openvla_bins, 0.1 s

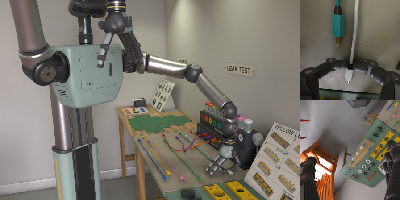R -97 -124 868, 4 98 20, 66 -17 73, 126, tips 0 -75 145, 23 74 147, 0 74 147, -23 74 147. L 383 357 1352, 0 98 18, 97 -4 24, 5, tips 0 14 126, 23 -102 130, 0 -9 129, -23 -102 130. Base. Camera 628, -4 -98 -20

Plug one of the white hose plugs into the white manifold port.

128 128 128 128 128 128 255 128 128 128 128 128 128 128 128 128 128 128 128 128 125 127 128 128 128 0 128 127 128 128 128 128 128 128 128 128 129 129 128 128 128
